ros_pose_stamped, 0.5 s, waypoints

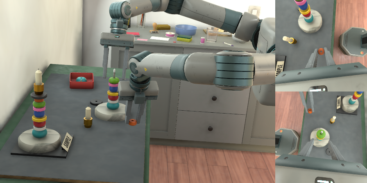R 687 70 157, 1 39 -92, 100 -1 0, 63. L 590 276 73, 11 -38 -92, -96 -28 0, 28. Camera 487 1752 743, 6 -93 -36, -99 -8 6
right_pose: {position: {x: 0.6872, y: 0.0700, z: 0.1571}, orientation: {x: -0.695, y: -0.691, z: -0.143, w: 0.139}}
right_gripper: {position: 0.0631}
left_pose: {position: {x: 0.5903, y: 0.2759, z: 0.0731}, orientation: {x: 0.783, y: -0.589, z: 0.160, w: 0.121}}
left_gripper: {position: 0.0283}

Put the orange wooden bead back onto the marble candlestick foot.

right_pose: {position: {x: 0.7533, y: 0.0216, z: 0.0745}, orientation: {x: -0.697, y: -0.688, z: -0.144, w: 0.141}}
right_gripper: {position: 0.0671}
left_pose: {position: {x: 0.6282, y: 0.2072, z: 0.1853}, orientation: {x: 0.781, y: -0.592, z: 0.160, w: 0.119}}
left_gripper: {position: 0.0224}
